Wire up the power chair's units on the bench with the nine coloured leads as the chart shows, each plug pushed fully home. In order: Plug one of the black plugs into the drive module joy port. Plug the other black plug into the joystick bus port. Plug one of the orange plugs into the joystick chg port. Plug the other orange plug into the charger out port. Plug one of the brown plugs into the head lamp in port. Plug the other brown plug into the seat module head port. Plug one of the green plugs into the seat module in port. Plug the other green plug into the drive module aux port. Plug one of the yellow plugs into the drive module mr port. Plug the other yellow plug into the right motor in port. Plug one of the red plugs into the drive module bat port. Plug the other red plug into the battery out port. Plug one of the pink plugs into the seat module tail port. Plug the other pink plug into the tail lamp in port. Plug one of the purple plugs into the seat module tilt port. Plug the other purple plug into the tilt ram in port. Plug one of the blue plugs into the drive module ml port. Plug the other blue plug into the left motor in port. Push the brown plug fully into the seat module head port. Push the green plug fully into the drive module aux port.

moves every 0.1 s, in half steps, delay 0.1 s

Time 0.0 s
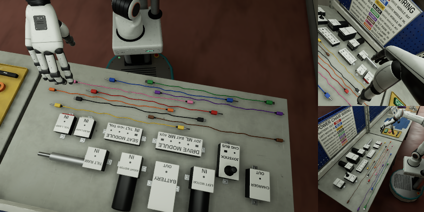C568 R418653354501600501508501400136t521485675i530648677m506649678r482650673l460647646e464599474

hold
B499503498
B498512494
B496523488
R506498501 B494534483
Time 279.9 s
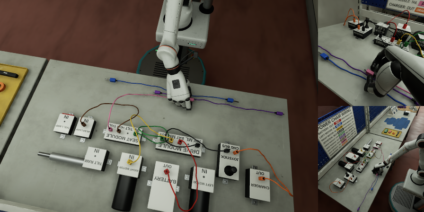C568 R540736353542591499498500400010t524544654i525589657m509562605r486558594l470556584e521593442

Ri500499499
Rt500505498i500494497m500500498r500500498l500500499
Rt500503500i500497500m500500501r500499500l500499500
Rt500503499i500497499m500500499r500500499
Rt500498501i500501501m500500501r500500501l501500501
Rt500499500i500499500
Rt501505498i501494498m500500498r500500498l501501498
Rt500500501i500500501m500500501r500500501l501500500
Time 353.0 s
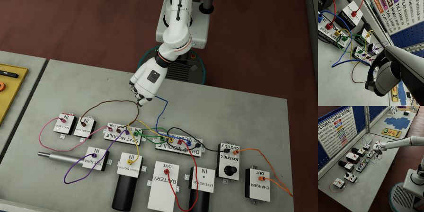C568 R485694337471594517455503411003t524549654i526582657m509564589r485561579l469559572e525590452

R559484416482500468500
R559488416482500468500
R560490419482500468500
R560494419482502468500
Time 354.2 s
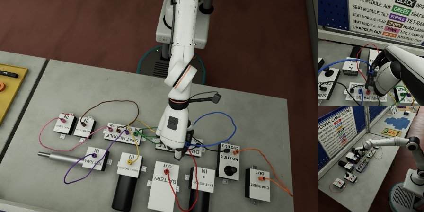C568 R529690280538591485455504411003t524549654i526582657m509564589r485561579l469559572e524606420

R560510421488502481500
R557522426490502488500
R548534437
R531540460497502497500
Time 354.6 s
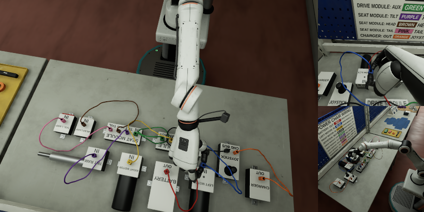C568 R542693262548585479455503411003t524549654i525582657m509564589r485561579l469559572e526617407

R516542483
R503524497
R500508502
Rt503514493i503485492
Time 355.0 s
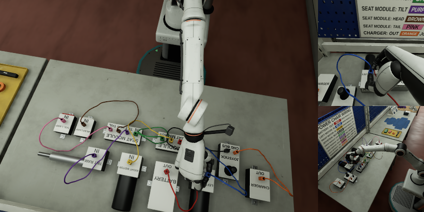C568 R545700258549585478455503411003t524549654i525582657m509564589r485561579l469559572e527621405

Rt502510495i502489494m500500499
Rt502507497i501493496r500501499
R500502502
R500516498496500501500
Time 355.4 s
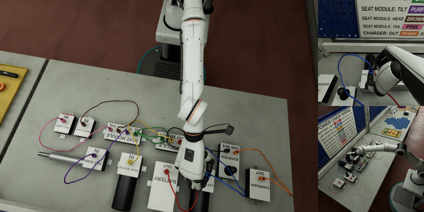C568 R545700258549584478455503411003t524548654i526582657m509564588r486561579l469559572e527621405

R501530494494502501500
R501528496496502499500t501508497i501492496m500500501
R500518500t501507498i501493497
R500510502498500500500
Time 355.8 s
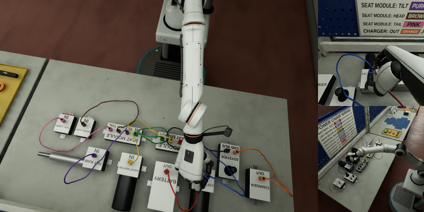C568 R545706257548584475454500411003t525549654i526582657m509564589r486561579l469559572e527622403

R499510504t501507497
R499510504
R498508502
R498504502
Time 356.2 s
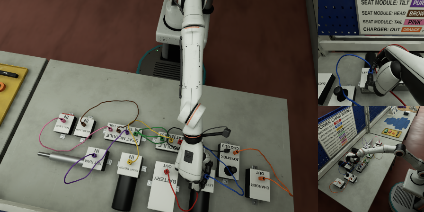C568 R545709257548584475454500411003t524549654i525583657m509564589r486561579l469559572e527623403

hold
hold
hold
hold
hold
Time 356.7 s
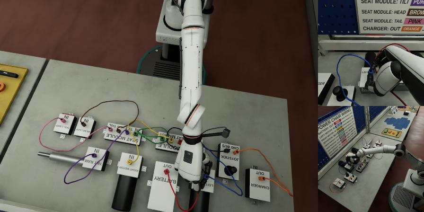C568 R545709257548584475454500411003t525549654i525583657m509564589r486561579l469559572e527623403

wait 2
R499500504
R499504504
R499508504
R499512504
R499514504t501508497i502491496
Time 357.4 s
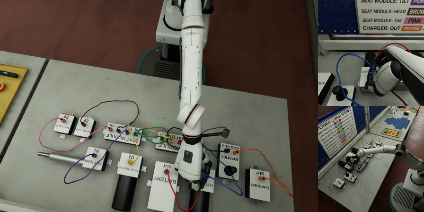C568 R545710257548584474454499411003t525549654i526582656m509564589r486561579l469559572e527623403

R499516504t501510496i502489495r500500501
R502514502t501512495i502488494
R501514504t501514494i502486493
R501518504t502515494i503485492
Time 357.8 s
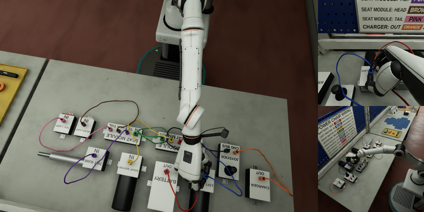C568 R545712257548584474454499411003t525549654i526582656m509564589r486561580l469559572e527624402

R501520504t502516493i503484491r500500499
R501524504i503484492
R501528504
R501530504
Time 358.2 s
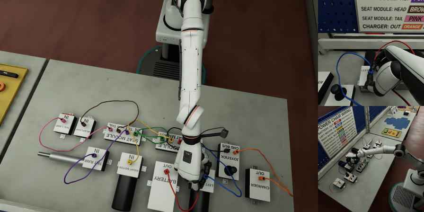C568 R545714257548584474454499411003t526548654i526582656m509564589r486561579l469559572e527625402

R503522505
R501518504
R501522504
hold
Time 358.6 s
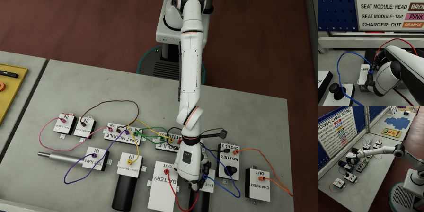C568 R545715257548584474454499411003t526548653i526582656m509564589r486561579l469559572e527625401

hold
R502508502t500508497i502492497
R500498500t499500500i500499500
R500496500t500499500i500501500
Rt500498500i499502500
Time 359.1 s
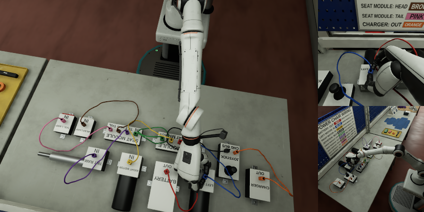C568 R545715257548584475454500411005t526547654i526582656m509564589r486561579l469559572e527625401

Rt501499500i500503500
Rt501498500i500503500
Rt499491501i499510500m500499506r500498505l501498505
R497492503t498491501m500499508l500498504
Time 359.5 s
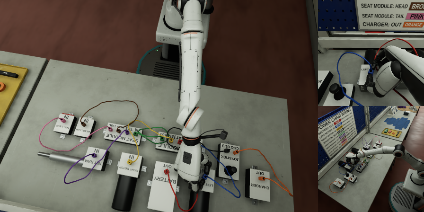C568 R545715257548584475454500411011t526543654i525588656m509563590r486560580l469559573e527625401

R490474508t498495500m500500508r500497510l501497508
R483452515t499500500m500500508l500499505
R472432527m500499507r500500505
R466424544m500499506r500500503l501500502
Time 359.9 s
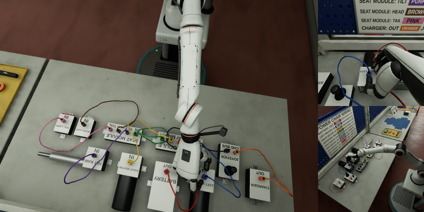C568 R542706260548584474454499411019t524538655i524594656m509562602r486558590l469556580e526619406

R464430564r500500503l501500502
R466446581m500500502l501500502
R469462589r500499502l500500503
R472472592
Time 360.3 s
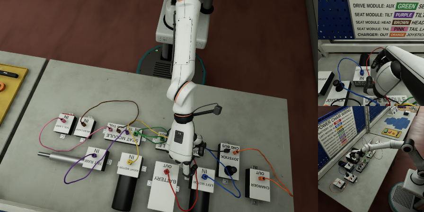C568 R535693275548583473453499412018t524538655i524594656m509562605r486557593l470556583e524605421

R471480596
R473486599
R477492599
R476494603
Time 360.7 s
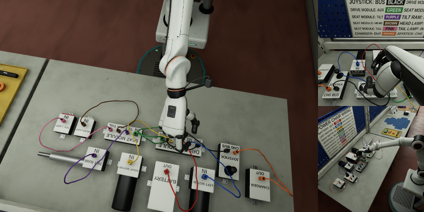C568 R529690296548583473453498412018t524538655i524594656m509562605r486557594l469556584e523595438

R476496603
R476498601
R476500601
R477500599
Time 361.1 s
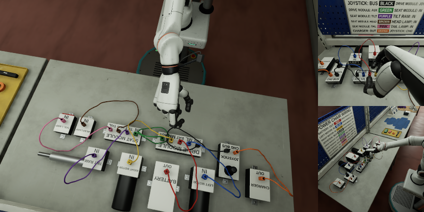C568 R524689318548583473453498412018t524538655i524594656m509562605r486557594l469556584e524589457

R480502596
R481504590
R485504570
R490504549
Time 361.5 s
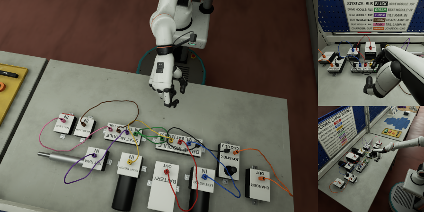C568 R520689337548583473453498412018t524538655i524594656m509562605r486557594l469556584e527587472

R495502525
hold
hold
hold
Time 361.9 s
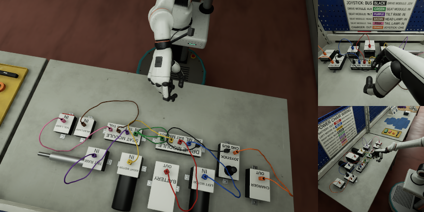C568 R520689340548584474454499411018t524538655i524594656m509562605r486557594l469556584e528587474

hold
hold
R500500502
R500502500
hold
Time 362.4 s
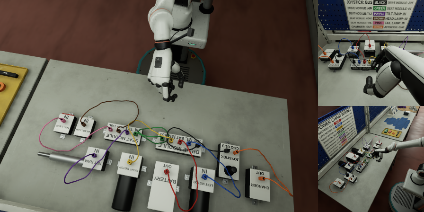C568 R520689340548584474454500411018t524538655i524594656m509562605r486557594l469556584e528587474

hold
hold
R477500493502498502500t500505500i500496501
R453504482
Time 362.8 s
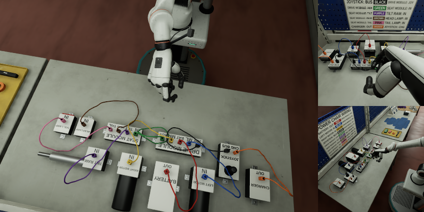C568 R520689340548584475454500411018t524538655i524594656m509562605r486557594l469556584e527587472

R432510471502496502500i500495500
R418512464501496504500t500502500
R410512462503494505500t500502500
R410512462503494507500t500499499i500498499
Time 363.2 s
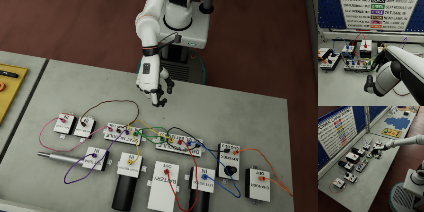C568 R504692333547585478457500410011t524544655i525589657m509562605r486557594l469556584e520589459

R412514463503496507500t500503498i501494498m500500497r500501497l501500498
R414514463501496506500t500499500i500499500m500500501r500501500l501500500
R410514460500494508500t500504499i500497499m500500499r500500498l501500499
R412514463500494508500t500500501i500502501m500500502r500500502l500500501
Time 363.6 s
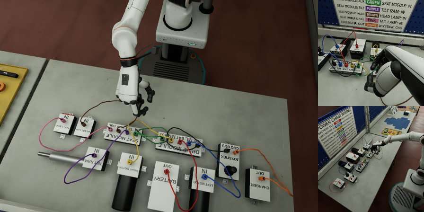C568 R483696325545588483462501407008t524545654i525587656m509561604r486557593l470556584e510594445

R414516463502494509500t500500501
R412518463502496509500
R414520463501496506500
R416524464
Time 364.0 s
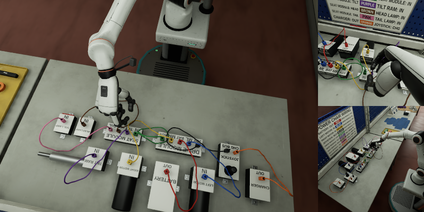C568 R464700316541590487467501405008t524545655i525588656m509561605r486557594l470556584e498603433

R425534468497500503500
R438542473
R464542484
R485536493
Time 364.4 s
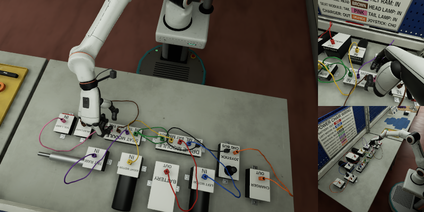C568 R448709310540591488469501405008t524545655i525588656m509561605r486557594l470556584e488613425

R498520500
hold
hold
hold
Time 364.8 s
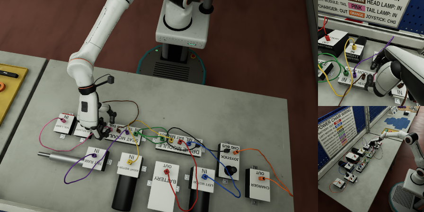C568 R447713309540591487468500405008t524545655i525588656m509561605r486557594l470556584e488614424

hold
hold
R504498501
R504496501
hold
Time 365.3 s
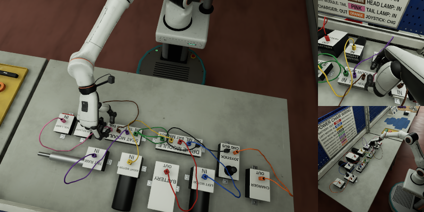C568 R447713309539591487468500405008t524545655i525588656m509561605r486557594l470556584e488614424

hold
hold
R508508502
R515520499
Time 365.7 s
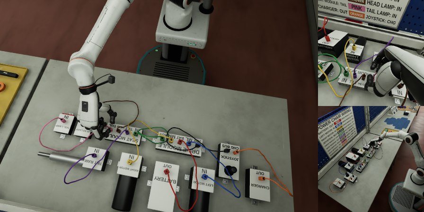C568 R448713309539591487468500405008t524545655i525588656m509561605r486557594l470556584e488614424

R521528496
R526526495
R525524497500498498500
R517520497
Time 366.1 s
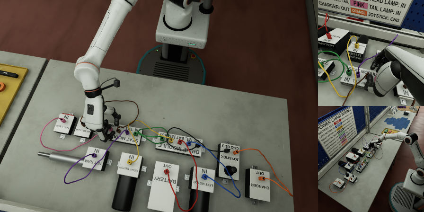C568 R453718308540591487469500405008t524545655i525588656m509562605r486557594l470556584e489615423

R508512500
hold
hold
Rm499500501
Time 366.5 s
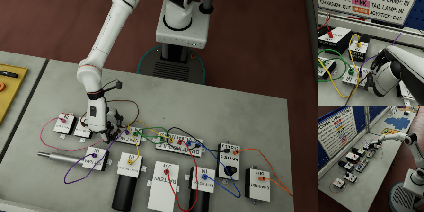C568 R454720307540591487469501405008t524545655i525588656m509562605r486557594l470556584e489615422

hold
Rt500503500i500497500m500500501
Rt500505500i500495500
Ri500495500
Rt500504500i500495500
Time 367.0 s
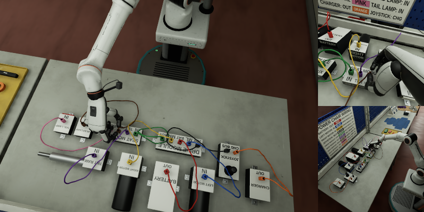C568 R454720307540591487469501405003t524549655i525584657m509562605r486557594l470556584e489615422

Rt500503500i500495500
Rt500503500i501495500
Rt500503500i501495500
Rt500504500i501495500
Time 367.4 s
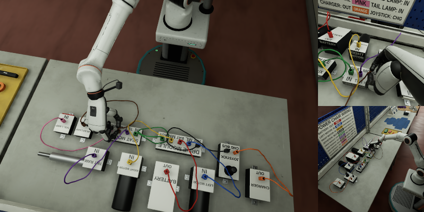C568 R454720307540591487469501405000t524552655i526579657m509562605r486557594l470556584e489615422

Rt500504500i500495500
Rt500505499i500494499
Rt500505499i500494498
Rt501504498i501496498
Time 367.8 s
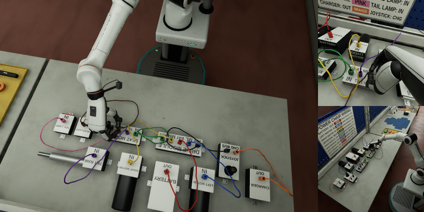C568 R453720307540591487469501405000t524554656i526576658m509562605r486557594l470556584e489615422

Rt501506497i501494497m500500498r500500497l500500498
Ri502493496m500500496r500500496l500500497
Rt501507496m500500496r500500496l500500496
Ri502492496m500500496r499501496l501501497
Rt501508496i501491495m500500496l501501497
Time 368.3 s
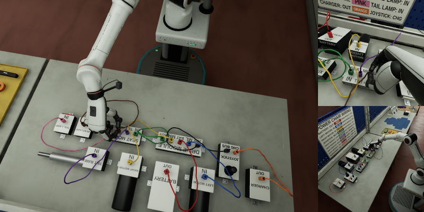C568 R453720307540591487469501405000t525554655i527576658m509562600r486557589l470556580e489615422

Rr500501497
R502500502t501509496i501490495m500500497l500500498
R502504502t501510495i502490494r500501498
R503508505t501511495i502489494m500500498r499501498
R503514505m500500498l501501499
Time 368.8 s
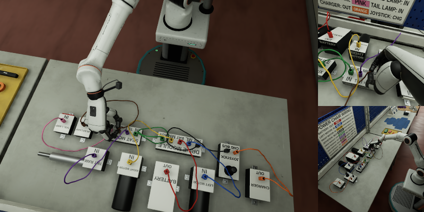C568 R453720307540591487469500405000t525554655i527576658m509562597r486559586l469557578e489615422

R503516505t501512494i502488493r500501498l501501498
R503520503500500500500
R505522503t501513494i502487493m500500498r500501498
hold
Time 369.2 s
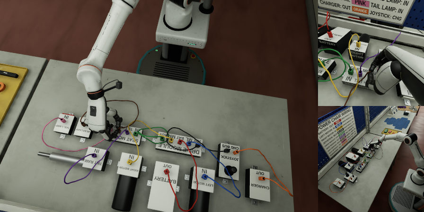C568 R453721308540591486469500405000t525553655i527576657m509563595r486559584l470558576e489615422

Rt502515494i502486493m500500498l500500499
hold
Rt502516493i502485492m500500498r500501498l500500499
hold
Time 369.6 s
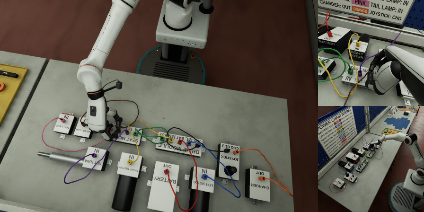C568 R453721308540591486469500405000t526554655i530575657m509563593r486560583l469558575e489616422

R505518503t501517492i500484491m500501498l500501499
R503520505
R501520504t502518491i503483490r499500498l500501499
R503520505
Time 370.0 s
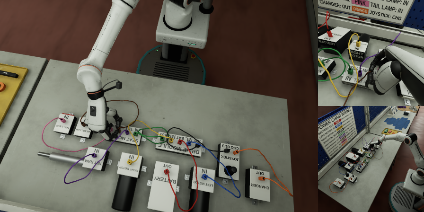C568 R453721308540591486469500405000t526554654i530576657m509564591r486561581l469559574e488616422

hold
Rm500500498r500501499l501500499
hold
R503518505t502518492m500500499l500500499
R503508503t501512495i502490494m500500503r500499502l501499502
